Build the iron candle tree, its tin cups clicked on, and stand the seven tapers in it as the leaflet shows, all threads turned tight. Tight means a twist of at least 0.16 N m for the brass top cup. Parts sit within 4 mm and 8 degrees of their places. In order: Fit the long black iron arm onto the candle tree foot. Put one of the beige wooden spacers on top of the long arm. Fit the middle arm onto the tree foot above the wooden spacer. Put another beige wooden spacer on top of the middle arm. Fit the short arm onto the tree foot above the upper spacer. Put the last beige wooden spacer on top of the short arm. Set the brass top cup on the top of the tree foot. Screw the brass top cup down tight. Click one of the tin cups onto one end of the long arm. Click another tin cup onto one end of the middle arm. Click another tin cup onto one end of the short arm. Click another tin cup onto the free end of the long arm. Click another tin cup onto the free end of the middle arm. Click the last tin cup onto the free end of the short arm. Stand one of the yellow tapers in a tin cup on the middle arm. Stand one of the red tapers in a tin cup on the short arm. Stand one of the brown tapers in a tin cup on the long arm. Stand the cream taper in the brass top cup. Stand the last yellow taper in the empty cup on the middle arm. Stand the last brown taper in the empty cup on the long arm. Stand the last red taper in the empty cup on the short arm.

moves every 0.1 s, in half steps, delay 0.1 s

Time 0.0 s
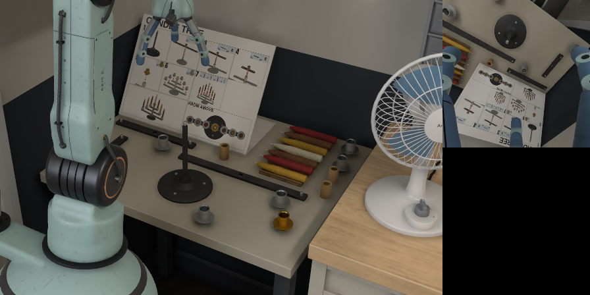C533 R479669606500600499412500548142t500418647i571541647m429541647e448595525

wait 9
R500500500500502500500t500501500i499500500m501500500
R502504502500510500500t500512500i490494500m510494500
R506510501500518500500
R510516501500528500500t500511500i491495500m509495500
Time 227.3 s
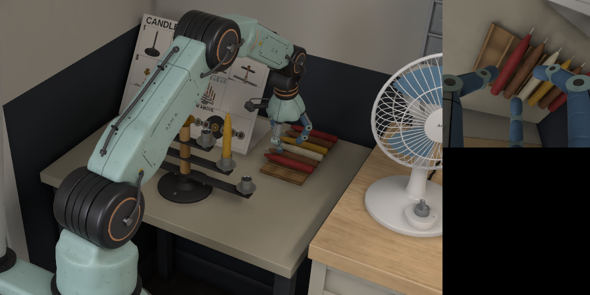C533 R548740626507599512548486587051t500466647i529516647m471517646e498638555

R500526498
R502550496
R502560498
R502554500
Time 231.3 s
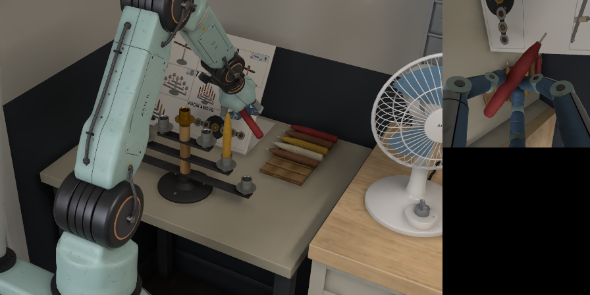C533 R521718627526578556582451529014t500477646i508507644m492507644e476609535

R452460499528522501500
R454462498528522501500
R453462496528522501500t500511495i498491497
R453462496530520501500
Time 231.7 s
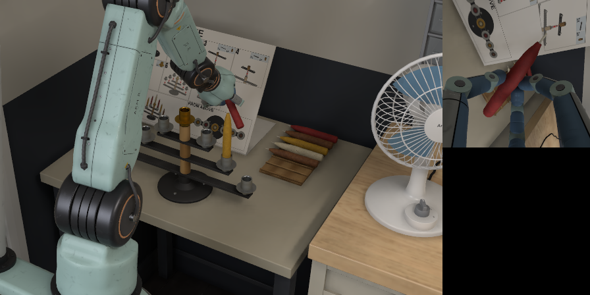C533 R511709627536565566586448504013t500477646i507507643m491507643e469604528

R453464494530520501500
R453464492530520503500
R455468492530520503500
R455468490530520503500t500512495i499492497m501493498
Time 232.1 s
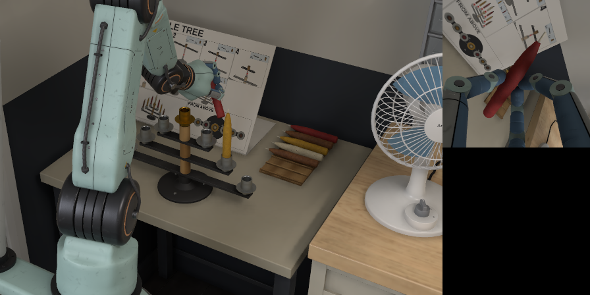C533 R501700625547550573585452479013t500476646i508507643m492507643e464601524

R455470488531520505500
R457474486531520505500
R456478484530520503500
R456482480530520503500i500491498m500494498
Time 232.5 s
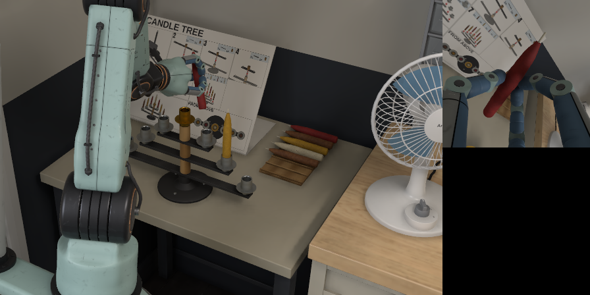C533 R491693623557534575581462456014t500476646i508506643m491506643e461601525

R458486478530518503500
R458490476531520505500
R457494472533520505500
R457498468530520503500t500511496i494495496m505496497
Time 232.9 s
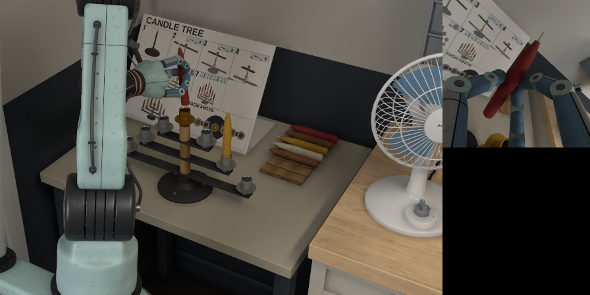C533 R482689618567519572574477437014t500476646i508506643m491506643e456603529

R458504464530520501500
R464508461528518501500
R471510467522514500500
R482508478516510500500
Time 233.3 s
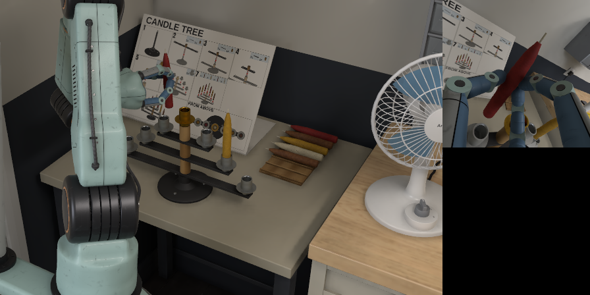C533 R473689610576505564565494424013t500477646i507508643m492507643e447607538

R491504489
R498502496502502500500
R502500500500502500500
Ri496492497m504494497
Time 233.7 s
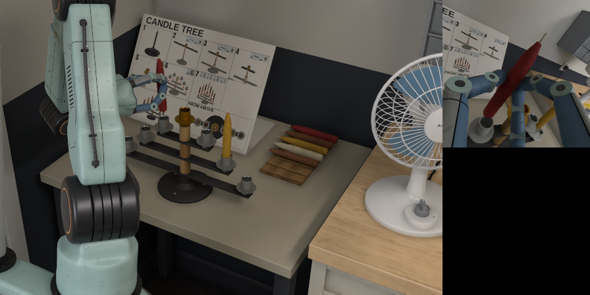C533 R471690606579500561561500421013t500477646i507508643m492507643e444610541

R500502500
R502506500494500503500
R504510500490498505500
R504512500493498507500
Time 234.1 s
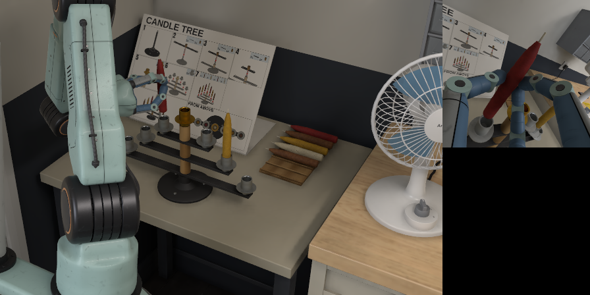C533 R471690607580502561561499420013t500477646i507507643m492507643e444609541

R504512500494500505500
R502512500496500502500
R500514500
R500514500
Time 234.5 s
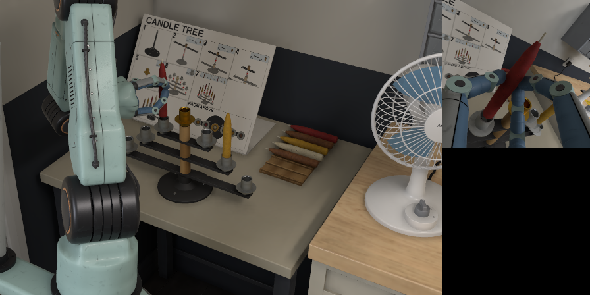C533 R472693606579507561561498421013t500477646i507507643m492507643e445609540

R500514500
hold
hold
hold
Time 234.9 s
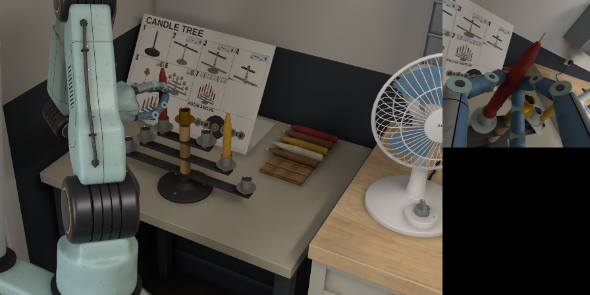C533 R472696606579507561561498421013t500477646i507507643m492507643e444610542

R500508500
R500518500
R500520502t500511496i496491496m503493497
R500518500t500508497i497494497m502495498
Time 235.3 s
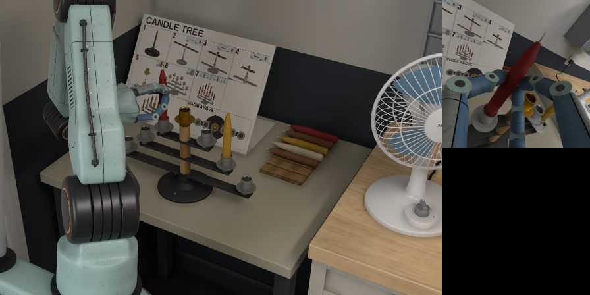C533 R472697606579507561561498421013t500477646i507507643m492507643e443612544

R500510500t500503499i499498499m501498499
Rt500499500i501501500m499501500
Rt500497499i503502500m497502500
Rt500495499i505503500m495503500
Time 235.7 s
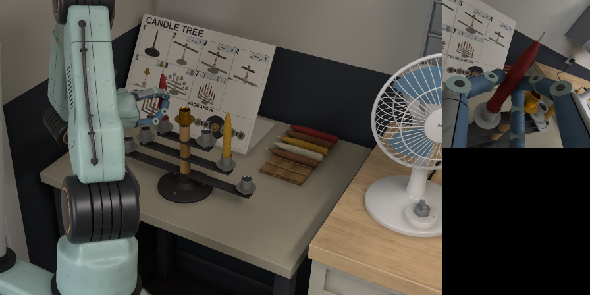C533 R472700606579507561561498421014t500475647i508507643m492507643e443613546

Rt500492500i516507502m486507502
Rt500495501i515506503m487506503
Rt500500501m489504503
R496500496t500498500i510504501m489504502
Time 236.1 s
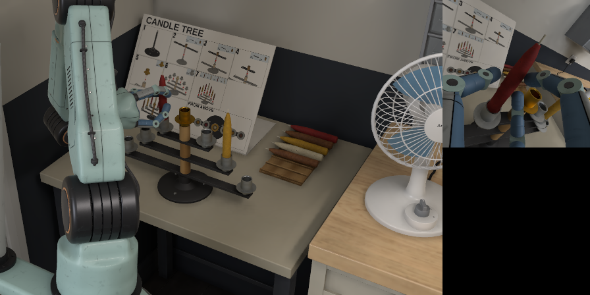C533 R472700606579507561561498421035t500468646i519513645m482513644e443613546

R476498482i507503501
R455494474498498500500
R443482495490490499500
R442468528480482498500
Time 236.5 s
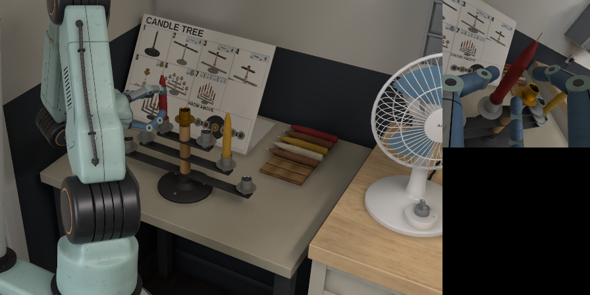C533 R467699603578508562562497422049t500467646i528517646m472516646e440612544

R459464554474476496500
R477466572474474496500
R493472579474472496500
R503476578474470498500
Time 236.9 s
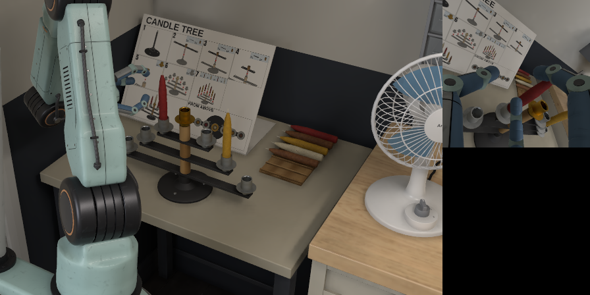C533 R457693614568518571573483434051t500466646i529517647m471517646e443606536

R515480577474470498500
R525484574474470498500
R537490569476470500500
R544494564476470500500
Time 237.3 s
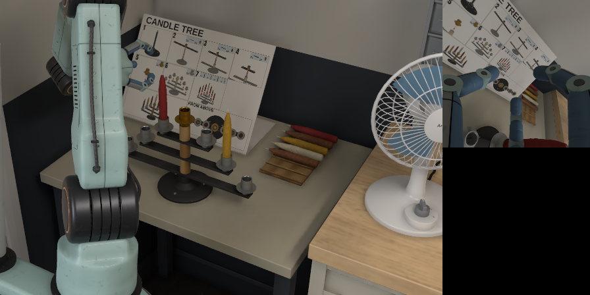C533 R459689629555530578583472453051t500466646i529517647m471517646e451603530

R551496555476470498500
R559500549476468498500
R566508538476470496500
R571512529475470494500
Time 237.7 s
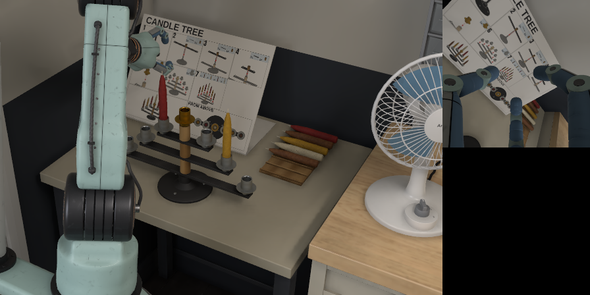C533 R469689644535547581591464481051t500466646i529517647m471517646e458602528

R572520519475470494500
R575526509475472494500
R578534501473474492500
R578540495473474492500
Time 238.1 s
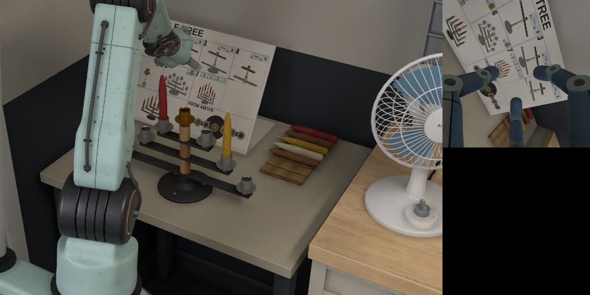C533 R485694648519561577591459509051t500466646i529517647m471517646e464604530

R579546489473476492500
R581550484471478493500
R585554480469476493500
R584556478471478493500
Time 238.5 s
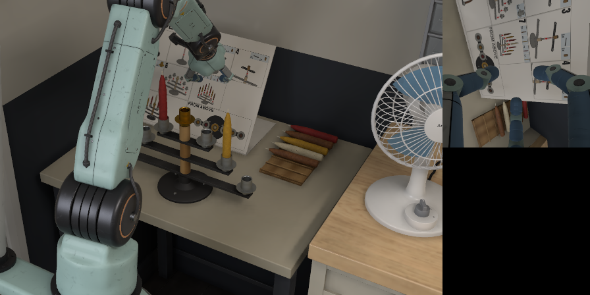C533 R502704646509575566585459535051t500466646i529517647m471517646e472608536

R584558478471478491500
R582556478471478491500
R584558478469478491500
R586560480471478491500
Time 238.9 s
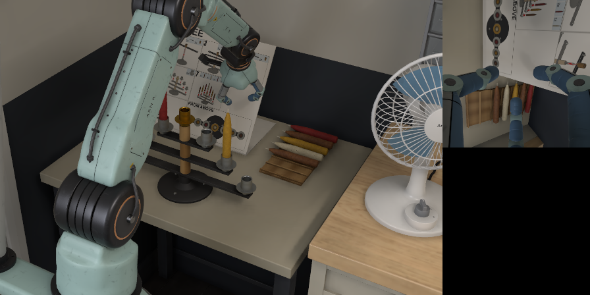C533 R520716640504587549574465557051t500466646i529517647m471517646e482617544

R587560484471478489500
R583558484471478489500
R581558486471478489500
R579556487475480490500
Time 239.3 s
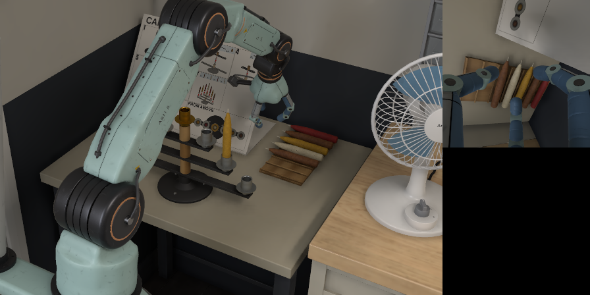C533 R539730635503596528560475576051t500466646i529517647m471517646e493630552

R561544490479486492500
R542530494485490493500
R520516496
R506506499
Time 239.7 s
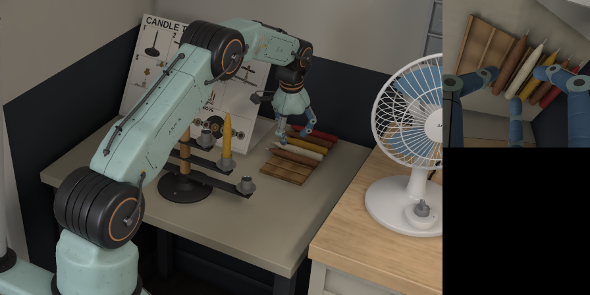C533 R552740633506599513549486586051t500466646i529517647m471517646e501645559

R500500500500500498500
hold
hold
R496524500500498500500
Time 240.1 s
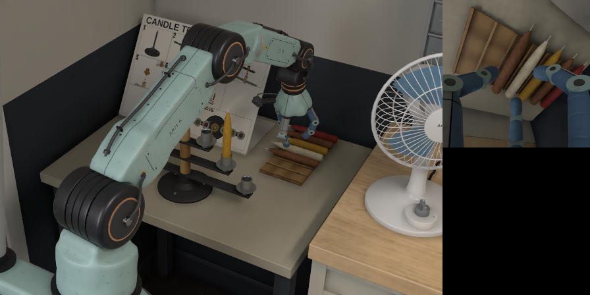C533 R553740632507599512548486586051t500466646i529517647m471517646e501646559

R494548501500496500500
R496560500
R498554500500498500500
R500544500
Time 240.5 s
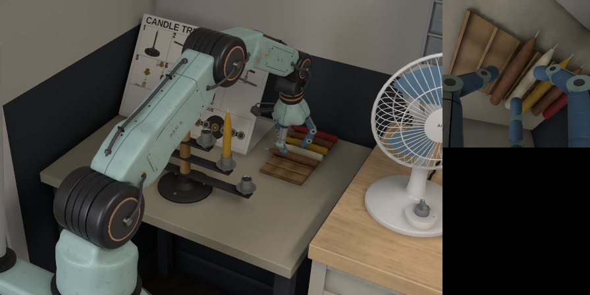C533 R552749632507599512547486587051t500466646i529517647m471517646e502650560

R500532500
R500518500
Rt500504500i496497500m504498500
Rt500503501
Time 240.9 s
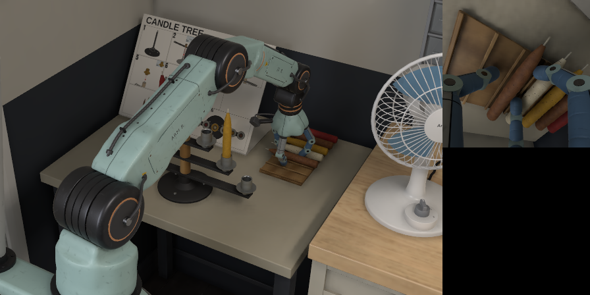C533 R552755632507599512546486588050t500467646i529517647m471517646e503653562

Ri496497500
Rt500503501i495498500m504498500
Rt500504500i495498500m504498500
Ri495498500m504498500
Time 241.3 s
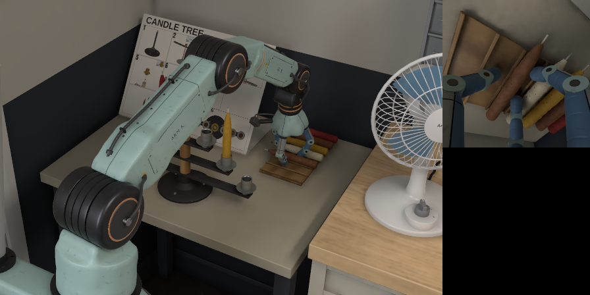C533 R552755632506599512546487588042t500470646i525514647m475515646e503653562

Rt500504500i500499500m504497500
Rt500503501m504497500
Rt500503501m501499500
Rt500503501m499500500
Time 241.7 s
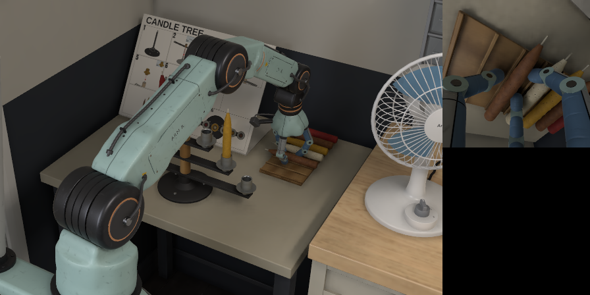C533 R552755632506599512546486588035t500474646i522513647m479513647e503653562

Rt500504501
Rt500504500
Rt500504500
Rt500505500
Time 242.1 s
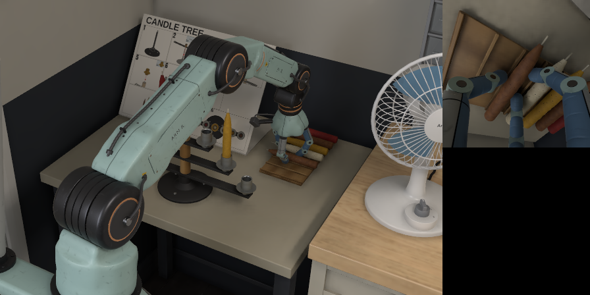C533 R552755632506599512546486588033t500478646i523514647m478513647e503653562

Rt500502499i495497498m504497498
Rt500504498i492495497m508495497
Ri492495497
hold
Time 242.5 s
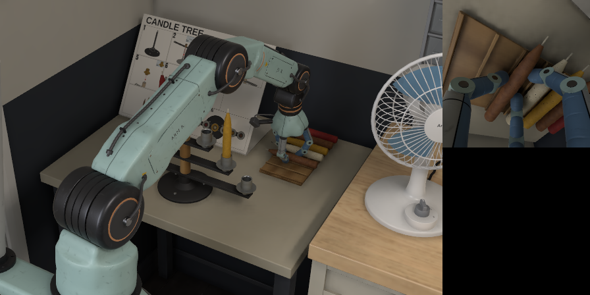C533 R552755632507599512546486588029t500480646i521513646m480513646e503653562

Rt500505499i497496499m502496499
Rt500506498m502496499
Rt500507498i496495498m503495498
R500502502t500508497i495493497m505494498
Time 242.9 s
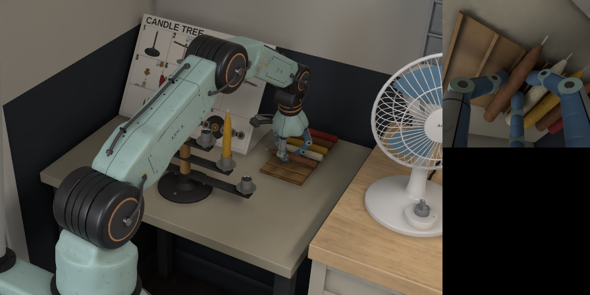C533 R552755632507599512546486588025t500480646i518512646m483512645e503653562

R500478502i494492497m506493497
R502452500502502498500t500510496m506492497
R501440492507512491500t500512495i493492496m506492496
R500446484513520487500
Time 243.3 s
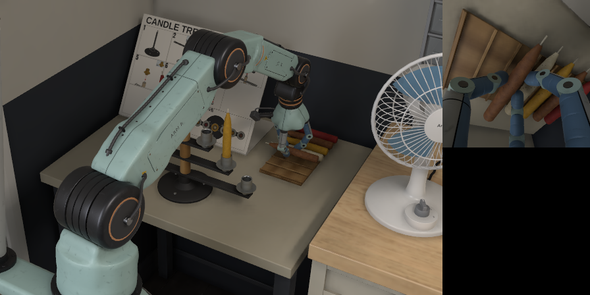C533 R552749632508599513548484587022t500480646i517511645m485510645e502650561

R498458480517524484500
R498472476521526484500t500511495i494491496m504492497
R497478472523526486500
R497478470525524486500
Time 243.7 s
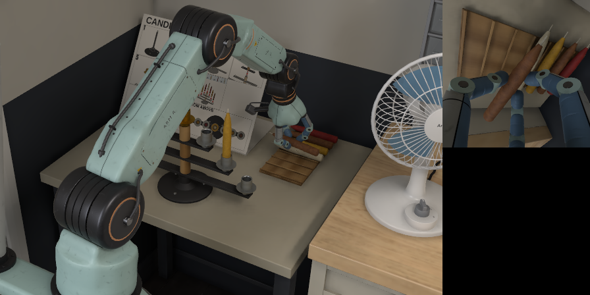C533 R553741628523594524560467573022t500480646i516511645m485510645e496635554

R497478468525522490500
R497480468528522493500i496491496m503491497
R497480466530520497500
R497480466532518499500
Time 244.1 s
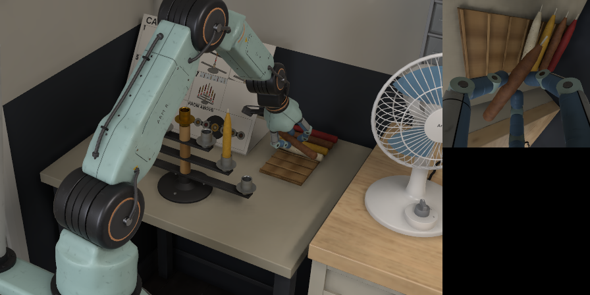C533 R552736621535586538568449553022t500480646i516510645m485510645e492624547

R497480466532516501500
R495482468533512505500t500512495i497491498m503492498
R493482469535510511500
R491482467535508513500
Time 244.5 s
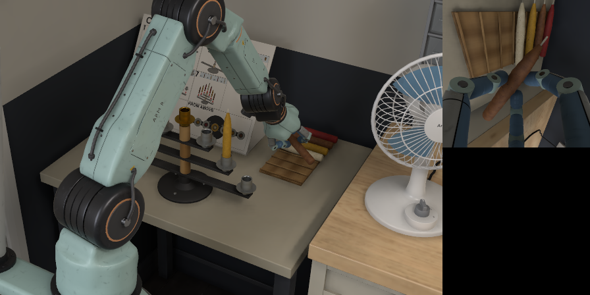C533 R551731615538575554574440532022t500479646i517510645m485509645e490617539

R493480467534506515500
R491482467534504517500t500513494i497491497m501492497
R489482467532502517500
R487482465532500519500
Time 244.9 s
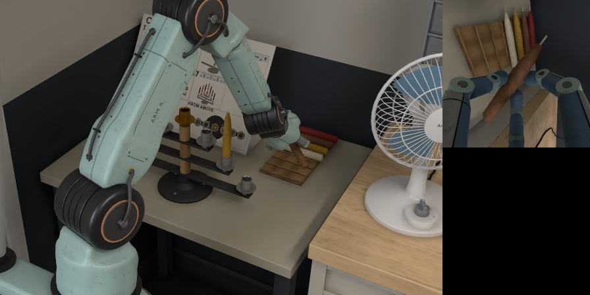C533 R549726608533563570582444513022t500479646i517510645m485509645e491614533

R485482465532498519500
R483484465530498521500
R479484464530496521500
R475484464528494521500
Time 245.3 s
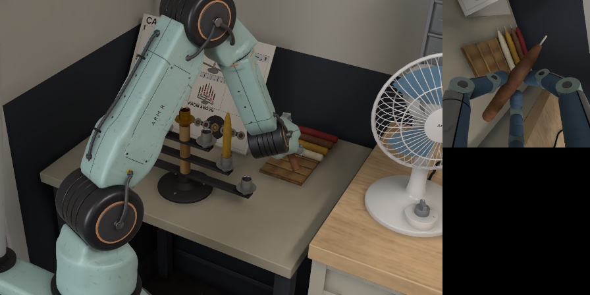C533 R545722600523549584590456501022t500479646i517510645m485509645e494613529

R471484467528492521500
R469484467528490521500
R467484465528490523500
R464486463528490523500
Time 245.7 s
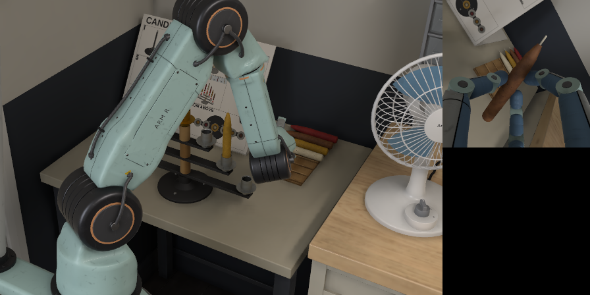C533 R538717593512533594596471498022t500479646i517510645m485509644e500615526

R462488463528490521500
R460490464528490521500
R458494464528488523500
R461498468524488522500
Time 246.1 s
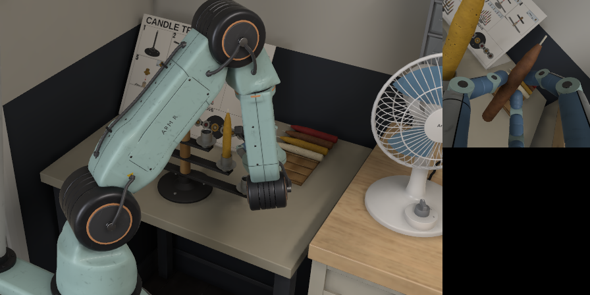C533 R529714585501514599599489501022t500479646i517510645m485509644e507619524

R469500473520492516500
R478502482513494513500
R489502491507496507500
hold
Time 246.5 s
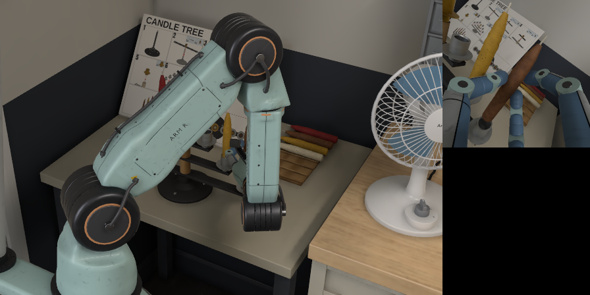C533 R522713580495501600600500505022t500479646i517510645m485509644e515626523

hold
R500500500
R500502500
R502510500502500496500
R506518499
R506518499500500498500
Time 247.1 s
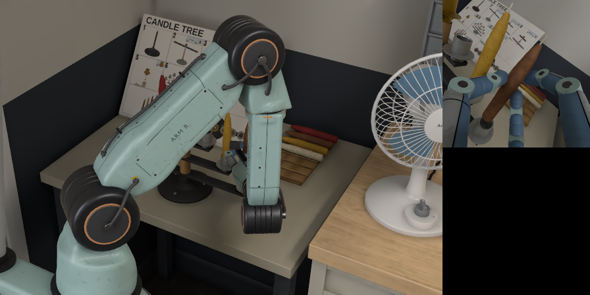C533 R522714580494500600600499506022t500479646i517510645m485509644e517628523

R502518500
R498516500
R500514500
R500508500
